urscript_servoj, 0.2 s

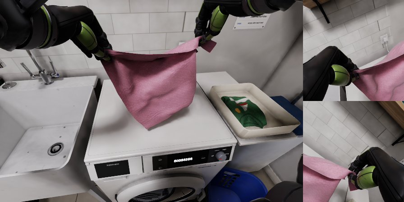R joints 133 68 -80 126 77 -91 59, 411 -269 1208, 42 -4 -90, 90 -6 43, 0, tips 15 41 123, 21 56 124, 4 57 125, -12 53 121, -28 55 110. L joints 91 19 -43 121 54 -99 71, 423 -23 1194, 32 -43 -85, -88 21 -43, 0, tips 13 -40 125, 21 -51 126, 4 -50 126, -13 -47 122, -28 -49 110. Torso joints 342. Base. Head -18 42. Camera 101 -28 1318, 71 -23 -67, -31 -95 0
servoj([2.3229, 1.1847, -1.4022, 2.2030, 1.3506, -1.5881, 1.0355]) # right
rq_move(255) # right
set_thumb([0.015, 0.041, 0.123]) # right
set_index([0.021, 0.056, 0.124]) # right
set_middle([0.004, 0.057, 0.125]) # right
set_ring([-0.012, 0.053, 0.121]) # right
set_little([-0.028, 0.055, 0.110]) # right
servoj([1.5858, 0.3264, -0.7488, 2.1052, 0.9408, -1.7336, 1.2444]) # left
rq_move(255) # left
set_thumb([0.013, -0.040, 0.125]) # left
set_index([0.021, -0.051, 0.126]) # left
set_middle([0.004, -0.050, 0.126]) # left
set_ring([-0.013, -0.047, 0.122]) # left
set_little([-0.028, -0.049, 0.110]) # left
set_torso([0.342])
set_base([0.000, 0.000, 0.0000])
set_head([-0.3152, 0.7320])

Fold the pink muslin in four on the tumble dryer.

servoj([2.3183, 1.2206, -1.3924, 2.2276, 1.3713, -1.5791, 1.0220]) # right
set_thumb([0.015, 0.044, 0.122]) # right
set_index([0.021, 0.053, 0.124]) # right
set_middle([0.004, 0.056, 0.125]) # right
servoj([1.6273, 0.3115, -0.7466, 2.0813, 0.9806, -1.7471, 1.1954]) # left
set_thumb([0.016, -0.058, 0.118]) # left
set_index([0.021, -0.041, 0.122]) # left
set_middle([0.005, -0.044, 0.123]) # left
set_base([0.000, 0.000, 0.0001])
